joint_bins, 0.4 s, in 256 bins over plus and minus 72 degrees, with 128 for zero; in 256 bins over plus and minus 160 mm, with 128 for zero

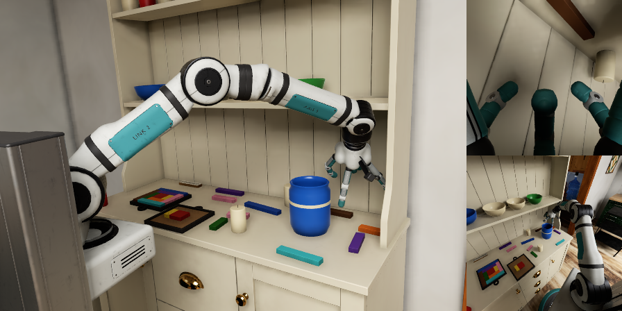R joints 47 48 64 44 57 -141, 678 -448 154, 61 20 -77, 16 92 37, 105, tips 0 -119 127, 112 -37 129, 24 34 147, 13 -17 93, -39 -12 147. Torso joints 673. Base. Camera -454 -653 489, 86 46 -23, 45 -89 -6

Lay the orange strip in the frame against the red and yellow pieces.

125 135 128 134 112 142 170 128 128 128 128 128 128 128 128 128 128 128 128 128 128 128 128 128 128 128
